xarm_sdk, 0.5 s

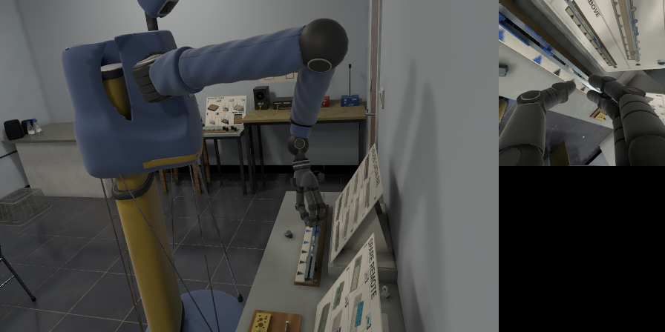R 521 -382 146, 3 -42 -91, 33 -86 40, 20, tips 0 -22 177, 15 20 178, -15 20 178. Base. Camera 272 -1457 798, 5 93 -37, 99 -9 -10
arm.set_servo_cartesian([521.3, -381.6, 146.3, 156.2, 6.5, 18.2])
arm.set_gripper_position(110)
arm.move_thumb(0.0, -22.0, 176.7)
arm.move_index(15.2, 20.4, 178.1)
arm.move_middle(-15.2, 20.1, 177.9)
base.move(0.0, 0.0, 0.0)

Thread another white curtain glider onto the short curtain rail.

arm.set_servo_cartesian([508.1, -404.1, 146.2, 160.1, -5.6, -1.2])
arm.set_gripper_position(111)
arm.move_thumb(0.0, -22.6, 176.2)
arm.move_index(15.2, 20.1, 178.0)
arm.move_middle(-15.2, 20.2, 177.8)
base.move(-0.1, -0.3, 0.0)
